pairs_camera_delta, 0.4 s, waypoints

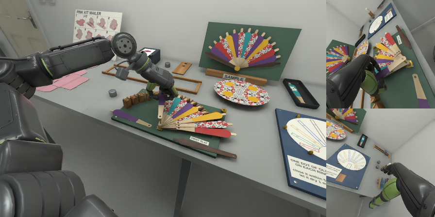R 557 47 83, 0 77 64, 58 -52 63, 96, tips 15 -12 123, 21 106 124, 4 106 125, -13 107 122, -28 104 102. L -1 -30 535, 4 67 74, -99 -5 10, 11, tips 18 -28 106, 18 -63 108, 7 -44 70, -9 -41 62, -21 -40 56. Base. Head 35 40. Camera 1252, 0 -77 -64

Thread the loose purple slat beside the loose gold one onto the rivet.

R: position x=+0 y=+0 z=+0 rotation rx=+0.0 ry=-0.1 rz=+0.1 | L: position x=+1 y=+8 z=+9 rotation rx=+0.0 ry=-0.1 rz=-0.1 grip=-2 thumb thumb_x=+0 thumb_y=-1 thumb_z=-1 index index_x=+0 index_y=+2 index_z=-1 middle middle_x=+0 middle_y=+0 middle_z=+0 ring ring_x=+0 ring_y=+0 ring_z=+1 little little_x=+0 little_y=+0 little_z=+0 | base forward=+0 left=+0 turn_left=+0.0
